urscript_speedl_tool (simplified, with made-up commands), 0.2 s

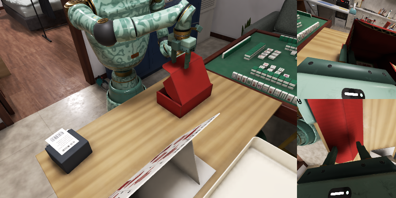R 117 438 748, 0 100 1, 69 0 -73, 59. L 222 534 839, 66 23 -71, -73 -2 -69, 2. Base. Camera 1442, -3 65 76, 100 5 0

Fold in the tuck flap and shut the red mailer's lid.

right: speedl(in_tool([0.000, -0.003, 0.092, -0.03, 0.02, -0.03]), a=5)
right: rq_move(118)
left: speedl(in_tool([0.000, 0.000, 0.000, 0.00, 0.00, 0.00]), a=5)
left: rq_move(255)
set_base([0.000, 0.000, 0.00])
